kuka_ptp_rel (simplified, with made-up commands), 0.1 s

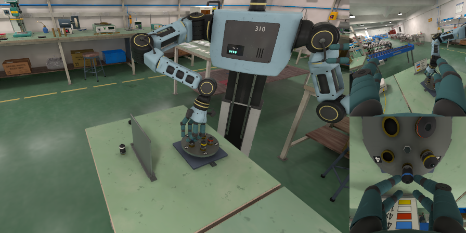R joints 76 35 -114 125 -133 84 -137, 349 -121 98, 26 -17 -95, 54 84 0, 23, tips 18 -20 130, 19 19 130, -19 18 131, -19 -18 130. L joints -1 22 61 135 -57 99 -128, 309 290 476, 49 -87 -7, -87 -48 -16, 112, tips 19 66 131, 19 -66 131, -19 -66 131, -19 66 131. Torso joints 795. Base. Camera 975 134 596, -76 -40 -51, -47 88 2

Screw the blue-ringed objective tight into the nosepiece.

R: PTP_REL {A1 -1.49, A2 -0.77, A3 2.07, A4 -1.69, A5 2.27, A6 2.49, A7 7.25}
R: GRIP(19.4)
R: SET_middle({middle_x 0.0, middle_y -1.1, middle_z -0.1})
R: SET_ring({ring_x 0.0, ring_y 1.1, ring_z 0.2})
